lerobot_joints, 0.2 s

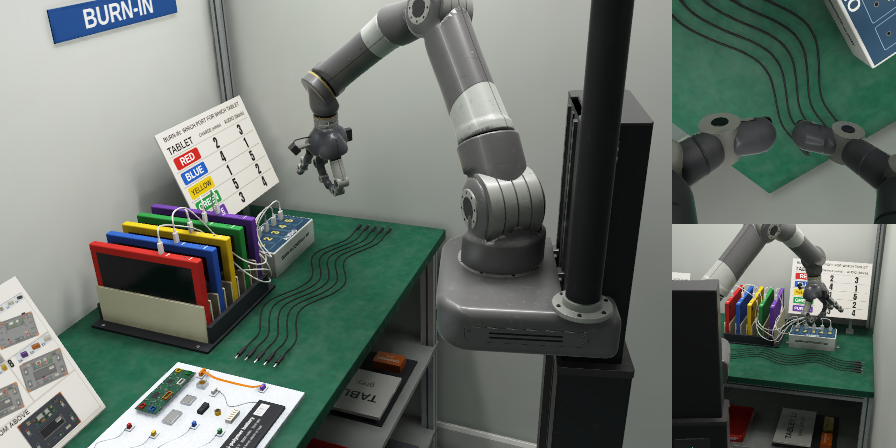R joints 66 36 25 91 -40 61 5, 463 -471 202, 2 -11 -99, 60 -80 10, 10, tips 0 -18 158, 30 123 159, 0 16 160, -30 125 157. Torso joints 785. Base. Camera 108 1139 854, 19 -89 -41, -98 -18 -6
{"j1.pos": 65.8, "j2.pos": 36.2, "j3.pos": 25.0, "j4.pos": 91.1, "j5.pos": -39.8, "j6.pos": 61.2, "j7.pos": 4.8, "grip.pos": 7, "thumb_x.pos": 0.0, "thumb_y.pos": -17.8, "thumb_z.pos": 157.6, "index_x.pos": 30.3, "index_y.pos": 122.7, "index_z.pos": 158.8, "middle_x.pos": 0.0, "middle_y.pos": 15.9, "middle_z.pos": 159.7, "ring_x.pos": -30.3, "ring_y.pos": 124.5, "ring_z.pos": 157.2, "t1.pos": 784.7, "forward.pos": 0.0, "left.pos": 0.0, "turn_left.pos": 0.0}

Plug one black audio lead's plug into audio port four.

{"j1.pos": 71.4, "j2.pos": 40.7, "j3.pos": 26.1, "j4.pos": 87.6, "j5.pos": -40.9, "j6.pos": 61.3, "j7.pos": -9.3, "grip.pos": 7, "thumb_x.pos": 0.0, "thumb_y.pos": -17.5, "thumb_z.pos": 157.7, "index_x.pos": 30.3, "index_y.pos": 125.0, "index_z.pos": 156.6, "middle_x.pos": 0.0, "middle_y.pos": 16.5, "middle_z.pos": 159.7, "ring_x.pos": -30.3, "ring_y.pos": 124.2, "ring_z.pos": 157.1, "t1.pos": 784.0, "forward.pos": 0.1, "left.pos": 0.0, "turn_left.pos": 0.0}
